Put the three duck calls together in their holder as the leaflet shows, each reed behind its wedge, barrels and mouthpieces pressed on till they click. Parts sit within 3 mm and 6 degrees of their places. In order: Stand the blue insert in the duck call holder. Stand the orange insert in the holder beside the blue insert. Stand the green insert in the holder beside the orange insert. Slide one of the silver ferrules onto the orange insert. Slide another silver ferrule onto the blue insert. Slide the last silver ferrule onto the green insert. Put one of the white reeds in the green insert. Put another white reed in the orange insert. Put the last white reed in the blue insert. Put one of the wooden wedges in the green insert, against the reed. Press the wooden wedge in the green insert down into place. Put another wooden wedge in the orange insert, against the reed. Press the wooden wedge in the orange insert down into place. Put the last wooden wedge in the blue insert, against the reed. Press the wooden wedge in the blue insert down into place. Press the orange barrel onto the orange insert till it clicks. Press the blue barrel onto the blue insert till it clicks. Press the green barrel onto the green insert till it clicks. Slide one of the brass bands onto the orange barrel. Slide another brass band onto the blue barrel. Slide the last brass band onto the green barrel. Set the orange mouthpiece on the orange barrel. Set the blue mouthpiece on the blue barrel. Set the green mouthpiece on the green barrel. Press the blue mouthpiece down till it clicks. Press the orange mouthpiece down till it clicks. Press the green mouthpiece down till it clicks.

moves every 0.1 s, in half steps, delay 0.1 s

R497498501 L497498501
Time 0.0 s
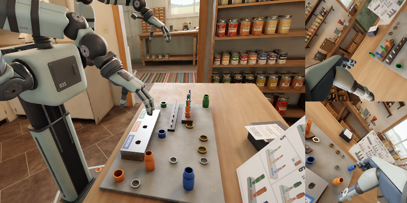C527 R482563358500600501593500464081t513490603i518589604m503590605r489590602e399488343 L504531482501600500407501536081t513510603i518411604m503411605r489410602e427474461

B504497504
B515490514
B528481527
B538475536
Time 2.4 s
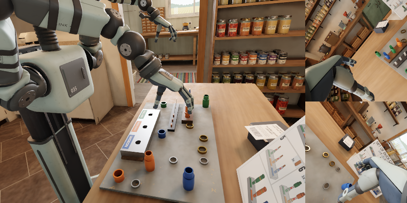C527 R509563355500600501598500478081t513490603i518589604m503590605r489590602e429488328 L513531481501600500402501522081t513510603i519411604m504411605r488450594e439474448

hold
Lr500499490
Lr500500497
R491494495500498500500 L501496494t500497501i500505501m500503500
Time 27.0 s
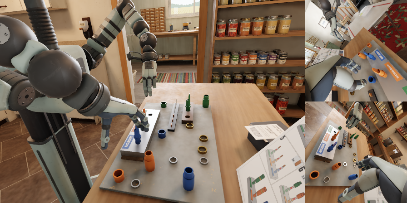C527 R477564326499600501574500567081t513490603i518589604m503590605r489590602e395513293 L492567402501600498498502600027t513480604i520441606m505441606r492467555e465492486

L588498560502504501500e519526511
L588500560503504499500
L585500556501506498500
L585500556
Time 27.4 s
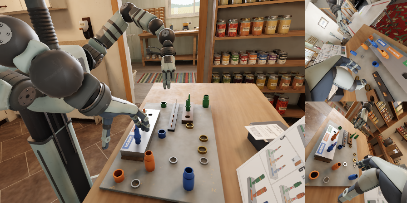C527 R478564327499600501574500567081t513490603i518589604m503590605r489590602e395513293 L511567414500600499502501600027t513480604i520441606m505441606r492467555e468497489

L583508555501504498500
L580520553
L565538544502502501500
L541554529502502501500
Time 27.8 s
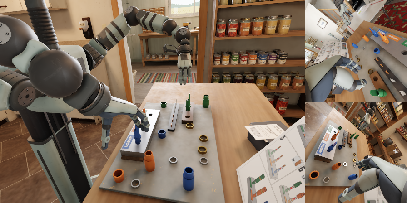C527 R478564327499600501574500567081t513490603i518589604m503590605r489590602e395513293 L529569425501600499505501600027t513480604i520441606m505441606r492467555e473502487

L519556514
L508548507
L501530503
hold
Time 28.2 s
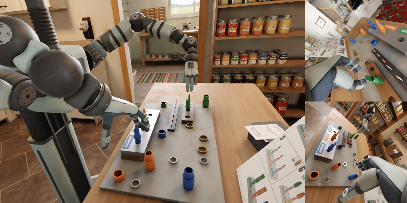C527 R478564327499600501574500567081t513490603i518589604m503590605r489590602e395514293 L535580429500600500506500600027t513480604i520441606m505441606r492467555e478508485

L496502502
hold
hold
L497518501498500499500
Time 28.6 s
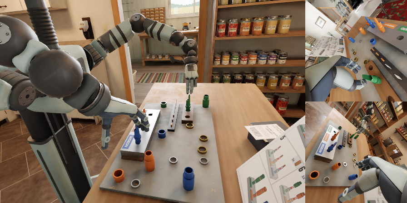C527 R478564327499600501574500567081t513490603i518589604m503590605r489590602e395514293 L535581429500600500506500600027t513480604i520441606m505441606r492467555e478509485

L496540502
L496554502
L498556503500498500500
L499548502
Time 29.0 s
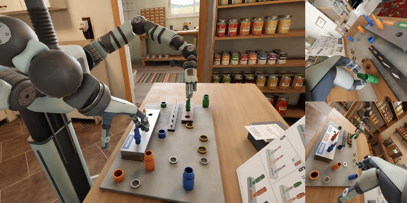C527 R478564327499600501574500567081t513490603i518589604m503590605r489590602e395513293 L535588429501600500506500600027t513480604i520441606m505441606r492467555e480512485

L496534502
L497518501
hold
hold
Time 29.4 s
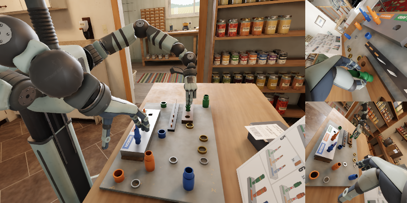C527 R478564327499600501574500567081t513490603i518589604m503590605r489590602e395513293 L535596429501600500505500600027t513480604i520441606m505441606r492467555e482516484

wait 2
Lt500499500i500503500m500502500
Lt500495500i500506500m500506500
Lt500492500i500506500
Lt500496500i500507500m500506500
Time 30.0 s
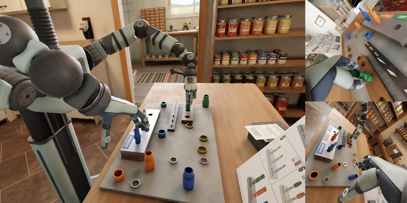C527 R478564327499600501574500567081t513490603i518589604m503590605r489590602e395514293 L535596429501600500505500600021t513478604i520445606m505444606r492467555e482516484

Lt500496500m500505500
Lt500499499i499502499m500501499
Lt500494498i499503498m500502498r500499499
Lt501492497r500500497
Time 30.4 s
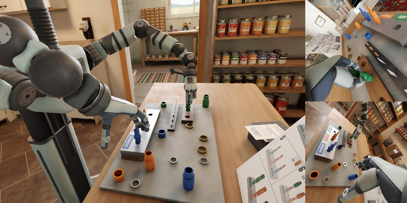C527 R478564327499600501574500567081t513490603i518589604m503590605r489590602e395513293 L535596429501600500505500600015t513476604i520448606m505448605r492467555e482516484

Lt501492498
Li499504499m500502499r500500498
Lt501494499m500503499r500500498
Lr500500498
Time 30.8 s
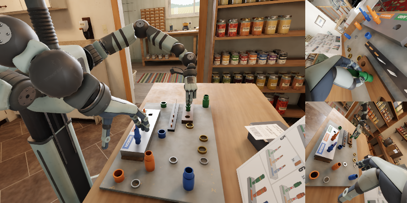C527 R478564327499600501574500567081t513490603i518589604m503590605r489590602e395513293 L535596429501600500505500600013t513474604i520448605m505448605r492466552e482516484

hold
L496494502r500500498
L496478502
L495460501
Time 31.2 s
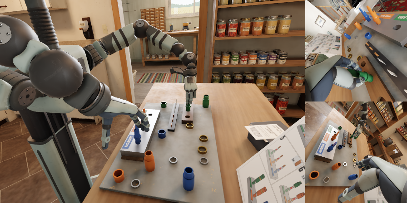C527 R478564327499600501574500567081t513490603i518589604m503590605r489590602e395514293 L535596429501600500505500600013t513474604i520448605m505449605r492466550e482516484

L478438498r500499498
L456428495e470456522
L430438488
L409460484t500493498r500499499
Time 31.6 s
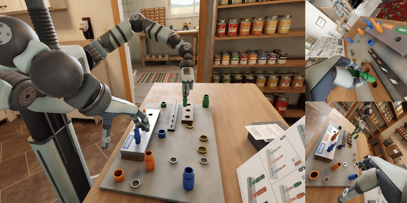C527 R478564327499600501574500567081t513490603i518589604m503590605r489590602e395514293 L529583428501600500505500600013t513474604i520448605m505449605r492465548e477509487

L398480483
L394492482
L395500483i500505499r500499499
L397508484
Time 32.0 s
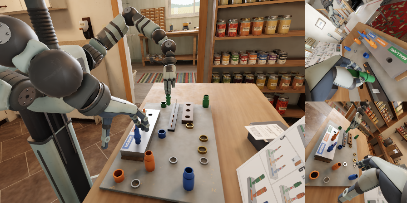C527 R477564327499600501574500567081t513490603i518589604m503590605r489590602e395514293 L508580424501600500505500600013t512474604i520448605m505448605r492465547e469501495

L408516486e486498519
L427522489e497506512
L453528493
L474530496
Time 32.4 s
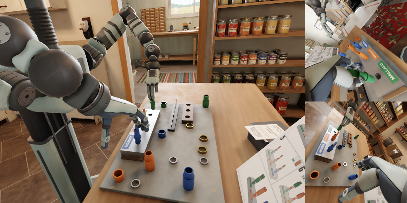C527 R477564327499600501574500567081t513490603i518589604m503590605r489590602e395513293 L491583421501600500505500600013t512474604i521448606m505448605r492464547e465499499

L487520499
hold
hold
hold
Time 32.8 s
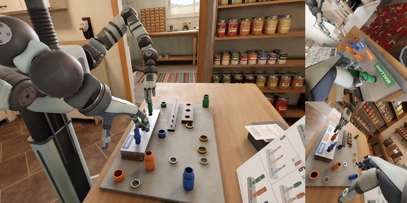C527 R478564326499600501574500567081t513490603i518589604m503590605r489590602e395513293 L489587421501600500505500600013t512474604i521448606m505448605r492464547e466501499

L499502502498496503500t502492498m500502500
L502506501497492505500
L502508501
L500506500499498502500
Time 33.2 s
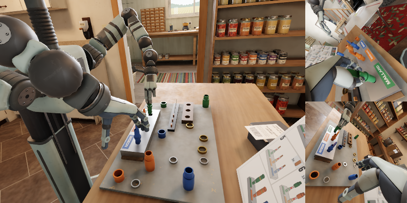C527 R478564327499600501574500567081t513490603i518589604m503590605r489590602e395513293 L489588421498600498502502600013t513474604i521448606m505448605r492464547e466502499

L497506501
L497508501
L499512502
L499514502
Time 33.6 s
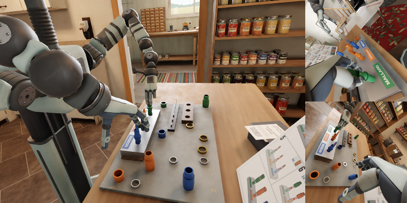C527 R478564327499600501574500567081t513490603i518589604m503590605r489590602e395513293 L489589420498600498501502600013t513474604i521448606m505448605r492464547e467503499

L498516503
L496518502
L496516502
L496512502
